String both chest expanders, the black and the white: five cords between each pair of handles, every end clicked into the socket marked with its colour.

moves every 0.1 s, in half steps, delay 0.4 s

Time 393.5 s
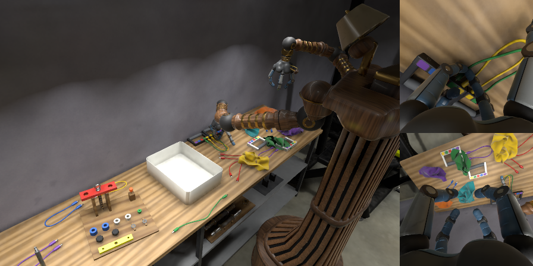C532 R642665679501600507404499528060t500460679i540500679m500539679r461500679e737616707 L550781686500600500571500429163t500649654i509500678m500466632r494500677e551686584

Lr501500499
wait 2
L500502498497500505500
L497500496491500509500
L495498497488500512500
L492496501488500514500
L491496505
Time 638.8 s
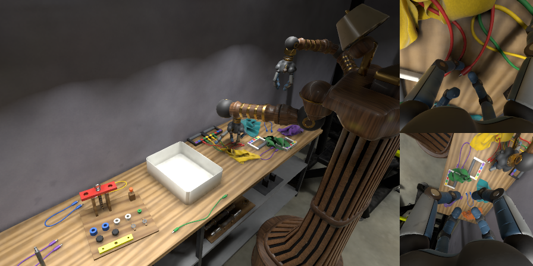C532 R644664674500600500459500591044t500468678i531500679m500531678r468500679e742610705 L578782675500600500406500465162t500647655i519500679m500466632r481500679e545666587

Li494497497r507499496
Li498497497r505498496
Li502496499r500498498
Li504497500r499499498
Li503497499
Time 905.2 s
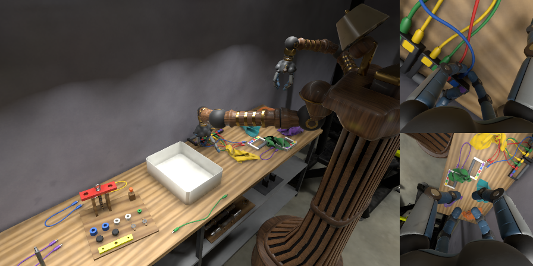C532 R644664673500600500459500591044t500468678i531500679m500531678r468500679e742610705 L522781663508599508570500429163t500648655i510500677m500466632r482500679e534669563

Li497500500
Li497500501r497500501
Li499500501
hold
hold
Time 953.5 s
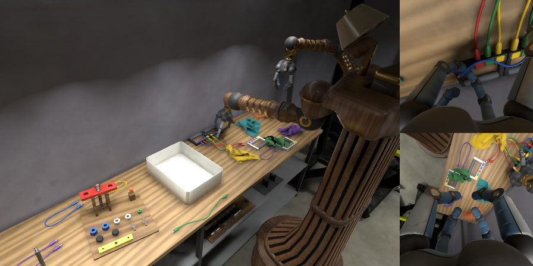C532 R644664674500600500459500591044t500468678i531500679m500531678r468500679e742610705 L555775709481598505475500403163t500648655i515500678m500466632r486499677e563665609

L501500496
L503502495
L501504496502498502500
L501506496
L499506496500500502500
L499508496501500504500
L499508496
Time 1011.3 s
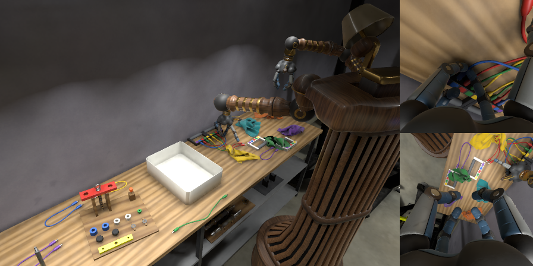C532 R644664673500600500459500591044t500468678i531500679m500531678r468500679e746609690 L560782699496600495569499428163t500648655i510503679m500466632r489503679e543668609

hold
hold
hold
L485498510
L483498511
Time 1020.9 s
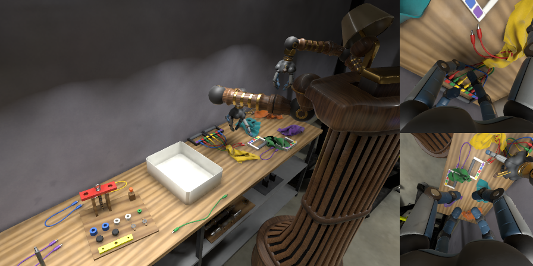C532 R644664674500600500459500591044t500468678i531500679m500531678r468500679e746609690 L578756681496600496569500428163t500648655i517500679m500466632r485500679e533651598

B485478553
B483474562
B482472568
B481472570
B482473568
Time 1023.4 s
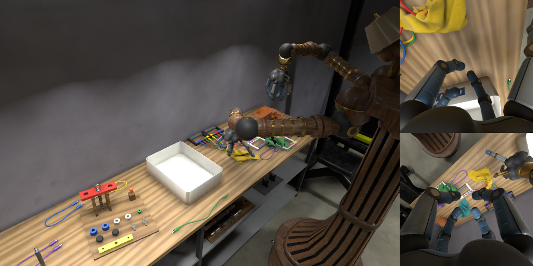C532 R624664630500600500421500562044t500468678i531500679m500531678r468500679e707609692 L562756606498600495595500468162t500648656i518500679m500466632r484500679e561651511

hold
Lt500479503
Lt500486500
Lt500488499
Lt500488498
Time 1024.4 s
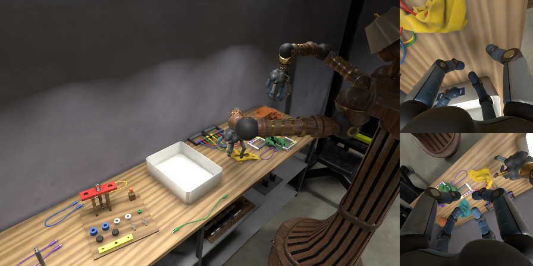C532 R624664630500600500421500562044t500468678i531500679m500531678r468500679e707609692 L562756606498600495595500468087t500572685i519500679m500466632r480500679e561651511

hold
hold
hold
hold
hold
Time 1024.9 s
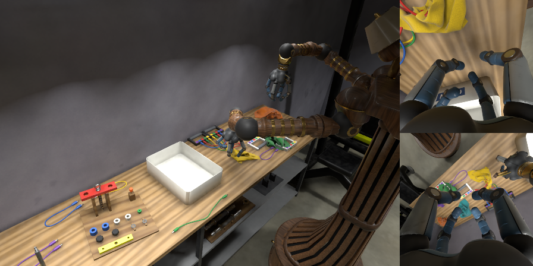C532 R624664630500600500421500562044t500468678i531500679m500531678r468500679e707609692 L562756606498600495595500468069t500555679i519500679m500466632r480500679e561651511

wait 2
L515500504500494500500
L532502509502488498500
L556506520503480495500
L577512529503470493500e502528528
L598516536505460491500e504538530
L611516540504454489500e507546531
L617518541506454487500e509550533
L615518540506454489500
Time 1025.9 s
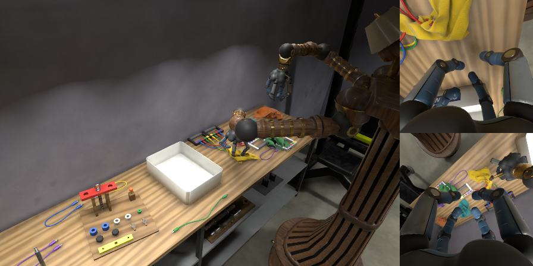C532 R624664630500600500421500562044t500468678i531500679m500531678r468500679e707609692 L571758609502600496598498480069t500555679i519500679m500466632r480500679e562653513

L615518540506452489500
L615518540506452489500e517560532
L615520540506454489500e522562539
L615518540506454489500e526566537
L605516537506458489500e527564532
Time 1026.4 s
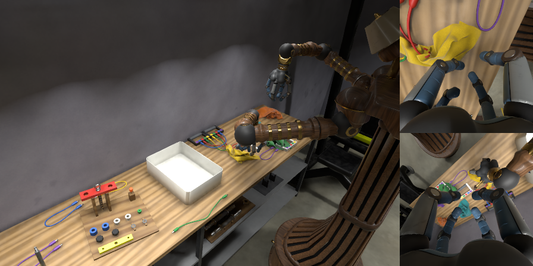C532 R624664630500600500421500562044t500468678i531500679m500531678r468500679e707609692 L602763621512599504596488523070t500555679i519500679m500466632r480500679e563665521

L587514530505466491500e526556528
L561510519503476493500e521546519
L536506511504486497500e521546503
L517502506504494497500
L506500501502498500500
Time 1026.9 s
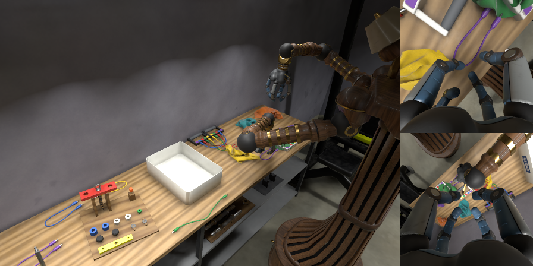C532 R624664630500600500421500562044t500468678i531500679m500531678r468500679e707609692 L631768632518597514576477560070t500555679i519500679m500466632r480500679e569682530

hold
hold
hold
hold
hold
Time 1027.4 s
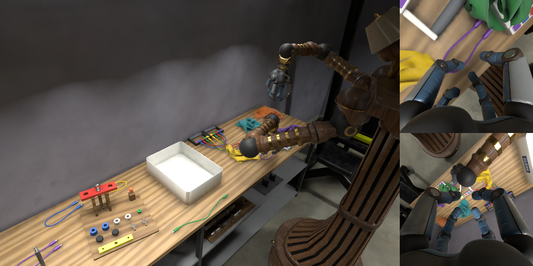C532 R624664630500600500421500562044t500468678i531500679m500531678r468500679e707609692 L638770634518597518569474567070t500555679i519500679m500466632r480500679e574691532

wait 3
L502500498
hold
hold
L502498500
L502500500
L506508501500496500500e510520499
L510520501500492500500e519540495
L512532502500490500500e531560489
L510538502500488500500e540570486
L508536501e544568483
L506530499500496500500e540558484
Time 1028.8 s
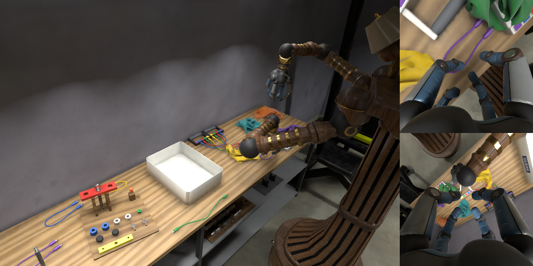C532 R624664630500600500421500562044t500468678i531500679m500531678r468500679e707609692 L638771634518597518569474568070t500555679i519500679m500466632r480500679e574693532

L504524499e533544489
L502520500e523532493
L502510500e514516498
Li502499501
Li503498502r499498502
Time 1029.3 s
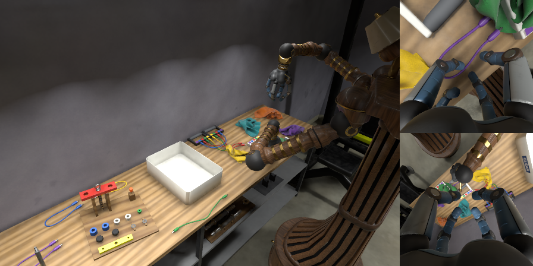C532 R624664630500600500421500562044t500468678i531500679m500531678r468500679e707609692 L641780635518597519563474573070t500555679i519500679m500466632r480500679e585710527

Li505497503r498497503
Li492497499r508498499
Li492497499r508497499
Li492497499r508497499
Li492497499r508497499
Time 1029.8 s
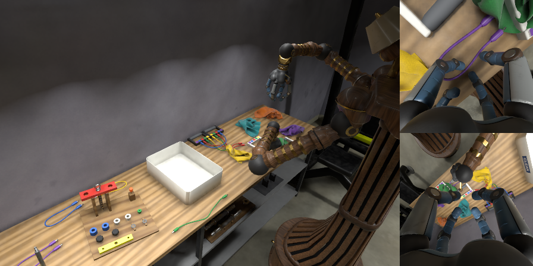C532 R624664630500600500421500562044t500468678i531500679m500531678r468500679e707609692 L640781635517597519563474573070t500555679i519501678m500466632r481501678e588714526

Li492497498r508497498
Li492498498r508498498
hold
hold
Li504501502r495501502
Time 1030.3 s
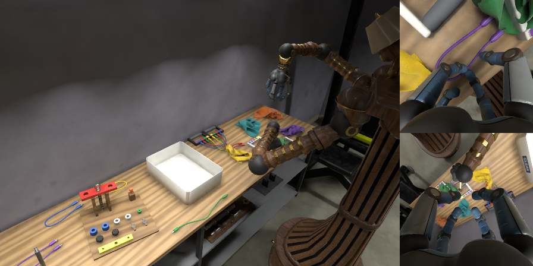C532 R624664630500600500421500562044t500468678i531500679m500531678r468500679e707609692 L640782635517597520563474573069t500555679i509499677m500466632r492500677e588714526

Li503501501r494501502
Lr495501502
Li505501503r493500503
Li508500504r491500505
L504506497i510500506r489499506
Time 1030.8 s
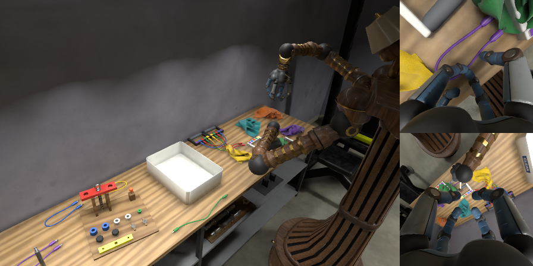C532 R624664630500600500421500562044t500468678i531500679m500531678r468500679e707609692 L640782635517597520563474573069t500555679i507500678m500466632r493500678e588714526

L501506492i511499506e507510493
L495506482i511498506r490497505e513520480
L487506468i512495506r490495505e520528461
L479508455e528534445
L476508449e530532441
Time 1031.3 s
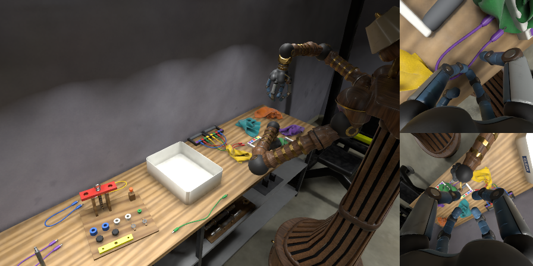C532 R624664630500600500421500562044t500468678i531500679m500531678r468500679e707609692 L640781635517597520563474573069t500555679i509501678m500466632r491502678e588714525

L476510447i494494496r505497498e518516447
L474510449i492489495r508496495
L474510449i492488495r510494494
L476506449i496491498r507493495
L479504451r504495497
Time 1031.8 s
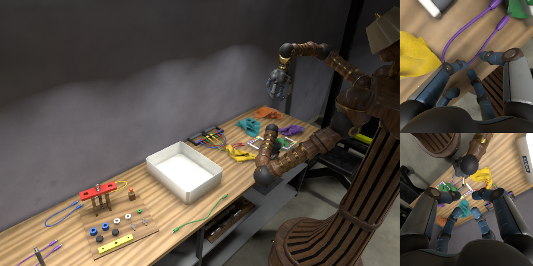C532 R625664630500600500421500562044t500468678i531500679m500531678r468500679e707609692 L636781625518596521563473573069t500555679i515505682m500466632r486502681e593721513

L482502462i498494499r501498500e492484471
L488502475r499502501
Lr498503502
L501502496r498503501
hold
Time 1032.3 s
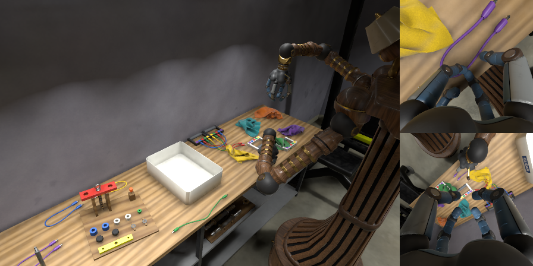C532 R624664630500600500421500562044t500468678i531500679m500531678r468500679e707609692 L629781613517596521563473573069t500555679i507496677m500466632r493496677e594720498

hold
Lr498502501
Li508495501r492501501
hold
Li508497501r492499501
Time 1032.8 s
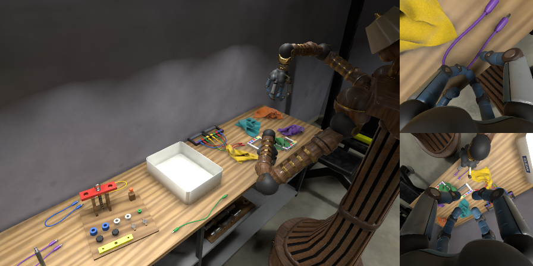C532 R624664630500600500421500562044t500468678i531500679m500531678r468500679e707609692 L627781611517596520563474573069t500555679i507495677m500466632r491499678e593718495

Li508500501r492498501
Li508504501r492497500
Li508507501r492496500
Li511509503r491496501
hold
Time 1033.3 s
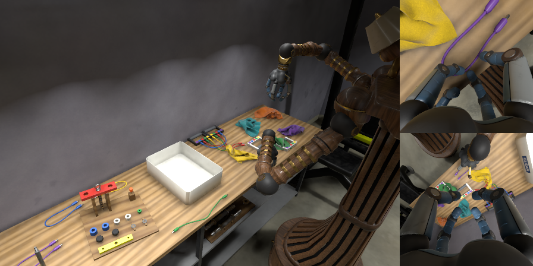C532 R624664630500600500421500562044t500468678i531500679m500531678r468500679e707609692 L628781610517597520563474573069t500555679i511492676m500466632r485500678e593718495

Li500495502r505503501
Li492489499r508506500
Li492487499r508508500
Li492488498r504503500
Li498491501r498498501
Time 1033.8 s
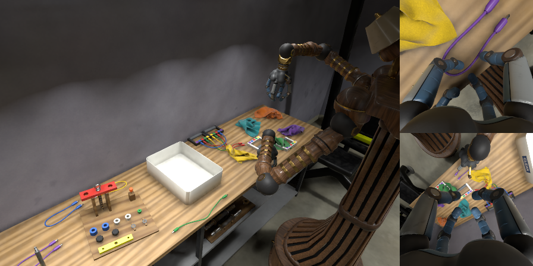C532 R624664630500600500421500562044t500468678i531500679m500531678r468500679e707609692 L628782610517597519563474573070t500555679i522501678m500466632r478497677e593718495

R504498501 Li506496504r496496501
R513498506 L504492499i515502506
R527500516 L504480497500502500500i512508505
R549500533 L510462497500512502500i509513502r499499500
R572498548e572506536 L521450493498526502500i502509499r499500500
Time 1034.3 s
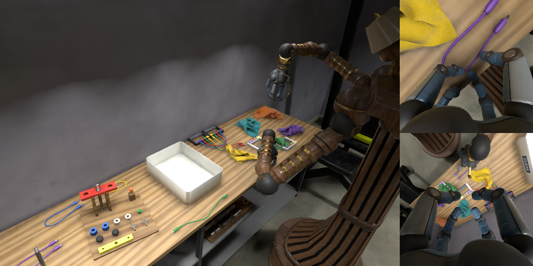C532 R624664630500600500421500562044t500468678i531500679m500531678r468500679e707609692 L628781611517597520563474573069t500555679i511489676m500466632r484502678e593718495

R590498561e595508543 L538462484499546504500i499503498
R601498570e609514542 L549482479499562506500i497500499
R606498573e615520538 L553490476497570507500
R606498571e618522531 L555492476497572505500
R604500572e621522523 L555490476497572505500
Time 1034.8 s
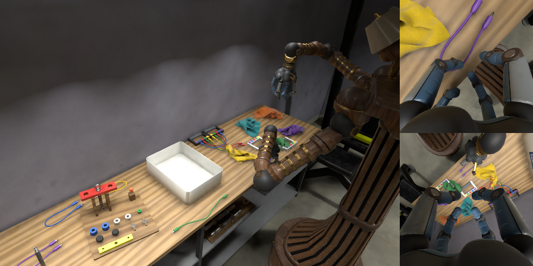C532 R636664639499600500421499562044t500468678i531500679m500531678r468500679e718610698 L631773609518597517573475563069t500555679i523500680m500466632r481499678e590715497

R602500572e621522514 L553492476497572505500
R595498565e621490498 L552492480499572504500
R581498557e608480490 L551492488499572504500
R558498538e570494492 L547494503499572506500
R536500523 L541498520501572506500
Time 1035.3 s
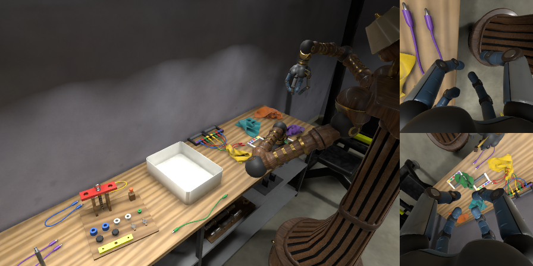C532 R665664659499600500421499562044t500468678i531500679m500531678r468500679e752615707 L645770602519598502598481503070t500555679i520500679m500466632r481500678e580704509

R516500510 L532498536503572504500e501464605
L523498543504570501500e504460598
L509500547504570501500e504460582
L497500547506572501500e504458566
L485500549508572499500e501454550
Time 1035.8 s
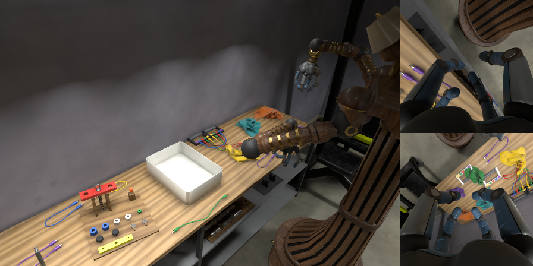C532 R682664671499600500421499562044t500468678i531500679m500531678r468500679e777614706 L658769603510599492577487438070t500555679i520500679m500466632r481500678e576694534

L477502550508570499500e498454541
L475502548506570499500
L473500549506572499500
R500498498 L473500550508572499500
L475502548508570499500e502462526
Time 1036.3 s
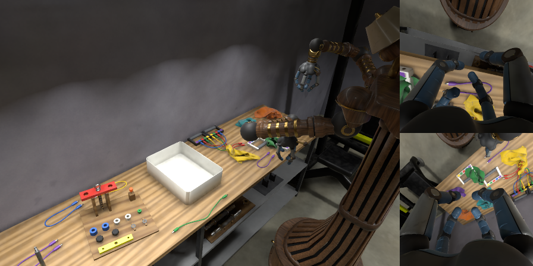C532 R682664671499600500421500562044t500468678i531500679m500531678r468500679e778614706 L657770617503600492519491402070t500555679i520500679m500466632r481500678e577682556

L474502544508566499500e502462524
L476500542508562499500
L482498531506546499500
L488498518504528499500
L495500507502512500500
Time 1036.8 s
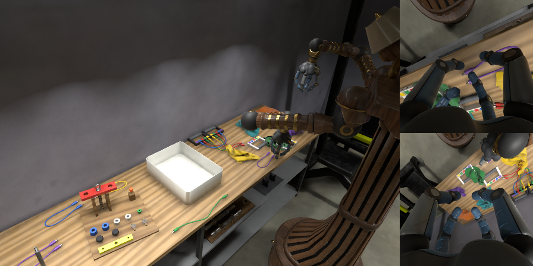C532 R681664672500600500421500562044t500468678i531500679m500531678r468500679e778614706 L650771631500600497453497412070t500555679i520500679m500466632r481500678e577671565

hold
hold
hold
hold
hold
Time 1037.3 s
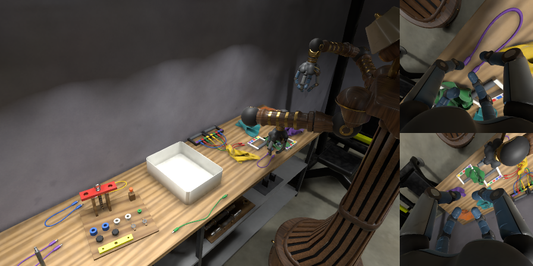C532 R681664671499600500421500562044t500468678i531500679m500531678r468500679e778614706 L646771638500600500428500431070t500555679i520500679m500466632r481500678e577666568

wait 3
R499498492 L499498496
R497498490 L499498494
hold
R499498496
hold
hold
Lt500529500
Lt500528501
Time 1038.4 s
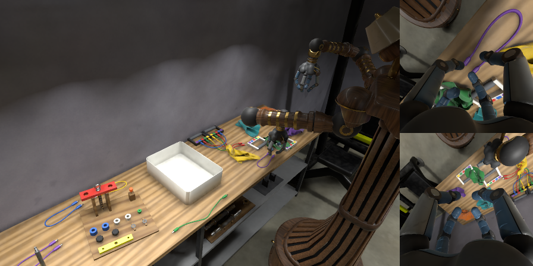C532 R681664671499600500421500562044t500468678i531500679m500531678r468500679e777614706 L646771638500600500428500430070t500555679i520500679m500466632r481500678e577666568

Lt500529499
Lt500529495
Lt500529493
Lt500528491
Lt500520493
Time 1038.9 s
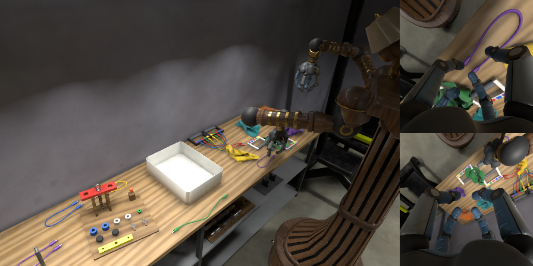C532 R681664671499600500421500562044t500468678i531500679m500531678r468500679e777614706 L646771638500600500428500430095t500580680i520500679m500466632r481500678e577666568

Lt500514495
Lt500510496
Lt500509496
Lt500508497
Lt500507497
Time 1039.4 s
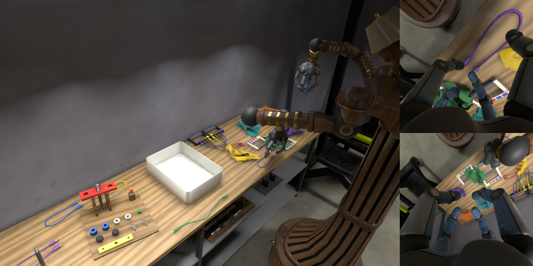C532 R681664671499600500421500562044t500468678i531500679m500531678r468500679e777614706 L646771638500600500428500430132t500618670i520500679m500466632r481500678e577666568

Lt500489509
Lt500499503
Lt500511493
Lt500519487
Lt500516488
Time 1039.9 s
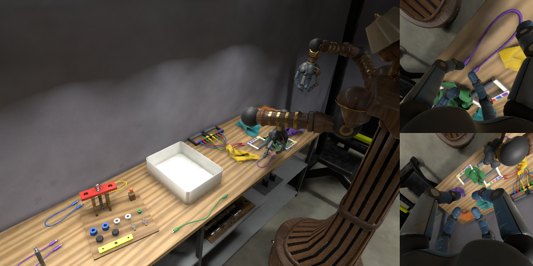C532 R681664671499600500421500562044t500468678i531500679m500531678r468500679e777614706 L646771638500600500428500430147t500632665i520500679m500466632r481500678e577666568

Lt500509493
hold
hold
hold
hold
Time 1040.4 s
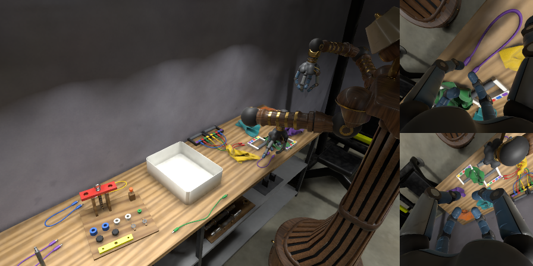C532 R681664671499600500421500562044t500468678i531500679m500531678r468500679e777614706 L646771638500600500428500430159t500644658i520500679m500466632r481500678e577666568

L497508496500498500500
L497520492500494500500
L494530489500488502500
L494536489500486502500e503522493
L495534493e506522497
L499528496502496500500e506520499
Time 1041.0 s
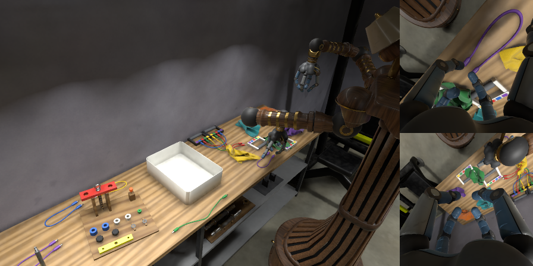C532 R681664671499600500421500562044t500468678i531500679m500531678r468500679e777614706 L646772637500600500429500429163t500648655i520500679m500466632r481500678e577667567

L502520498e504512501
L500510498
hold
hold
Li502500501
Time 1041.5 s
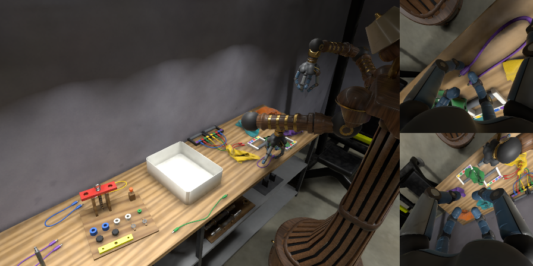C532 R681664671499600500421500562044t500468678i531500679m500531678r468500679e777614706 L645781636500600500435500424163t500648655i520500679m500466632r481500678e578672566

hold
Li503500502
hold
Li503500503
Li504500503
hold
Li505500502
Li503500501r508500499
Li489500497r512500495
Li486500494r513500494
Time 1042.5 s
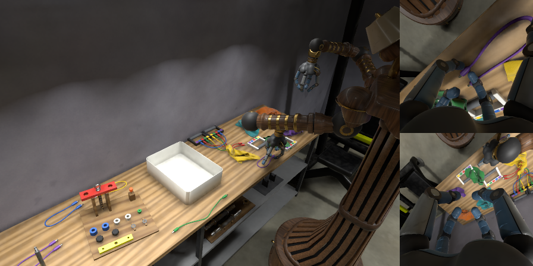C532 R681664671499600500421500562044t500468678i531500679m500531678r468500679e777614706 L645782636500600500435500424163t500648655i519500679m500466632r481500678e578673566

Lr514500493
Lr515501492
hold
hold
Lr513501492
hold
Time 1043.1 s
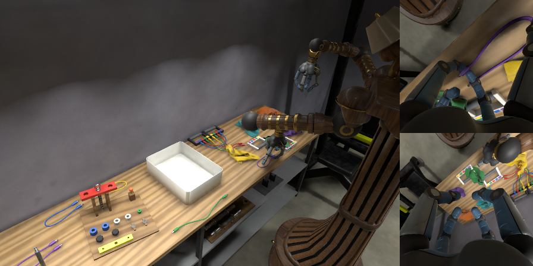C532 R681664671499600500421500562044t500468678i531500679m500531678r468500679e777614706 L645782636500600500435500424163t500648655i516500678m500466632r488500677e578673566

hold
L499494496
L499486496
L500480498
L500478498
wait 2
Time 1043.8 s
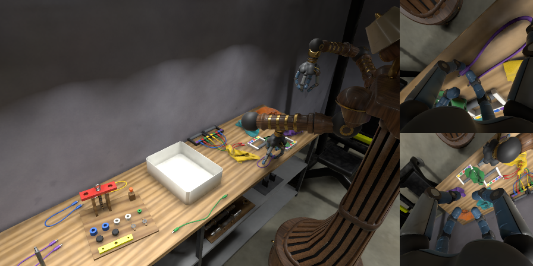C532 R681664671499600500421500562044t500468678i531500679m500531678r468500679e777614706 L645781636500600500435500424163t500648655i517500679m500466632r489500676e578672566

L500498498
hold
hold
L501500496
hold
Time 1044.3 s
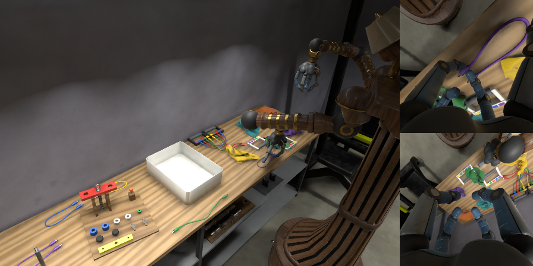C532 R681664671499600500421500562044t500468678i531500679m500531678r468500679e777614706 L645778636500600500435500424163t500648655i517500679m500466632r489500676e577671566

hold
L500498498
hold
L499496496
L495488493
L490476485500502500500
L485462478
L480448473
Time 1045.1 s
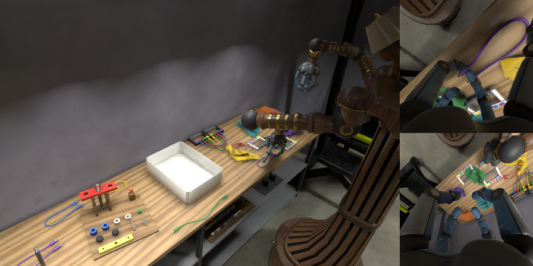C532 R681664671499600500421500562044t500468678i531500679m500531678r468500679e777614706 L645778636500600500435500424163t500648655i517500679m500466632r489500676e577671566

L478438471498498500500e478456473
L478432473498494498500e478452471
L480424477500488498500e479452469
L479414479500484500500
L479408481498480500500
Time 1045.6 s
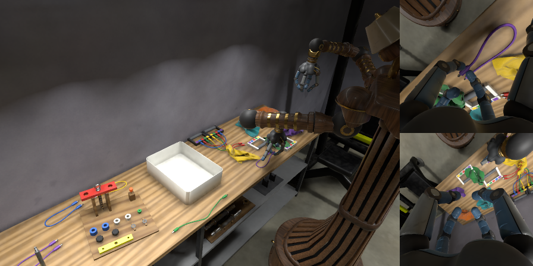C532 R681664671499600500421500562044t500468678i531500679m500531678r468500679e777614706 L641770632500600500434500425163t500648655i517500679m500466632r489500676e573665561

L481406483498476500500
L481406483498474500500e488446473
L482404485498474500500e488444473
Re494502501 L479404483500472500500e491448469
L477406481500470500500e493450467
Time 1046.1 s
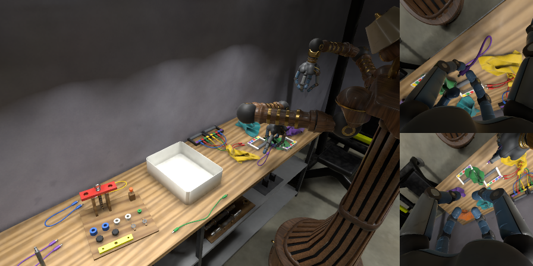C532 R681664671499600500421500562044t500468678i531500679m500531678r468500679e777614706 L635747626500600500444500417163t500648655i517500679m500466632r489500676e567652551

L473410480498468498500e492450461
L468416476498466498500e494454456
L468422474500464500500e495458454
L466428477500464500500e498460456
L466434477498464500500e498460456
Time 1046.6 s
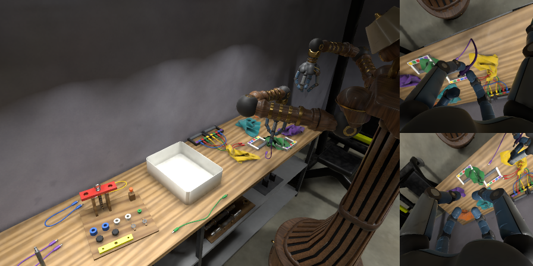C532 R681664671499600500421500562044t500468678i531500679m500531678r468500679e777614706 L630721622500600500468500405163t500648655i517500679m500466632r489500676e564636542

L464438475498462500500e502460459
L464442475500462500500e501466453
L466448475500464500500e504468457
L466458473498464498500
L461466471498464500500
